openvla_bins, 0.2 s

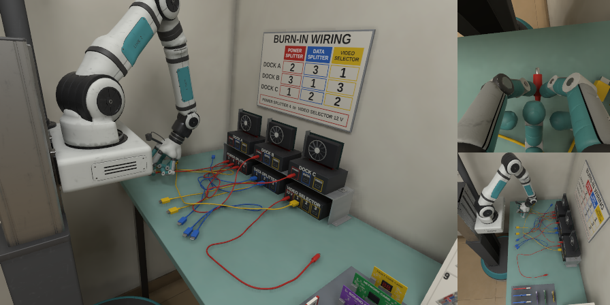R -290 82 1029, -53 85 4, 28 13 95, 22, tips 0 -8 143, 16 4 140, 16 22 108, 13 -17 93, -26 -8 108. Base. Camera 1305, 6 -93 -36

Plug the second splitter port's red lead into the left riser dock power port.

136 114 126 133 161 122 11 128 128 128 128 128 128 128 128 128 128 128 128 128 128 128 128 128 128
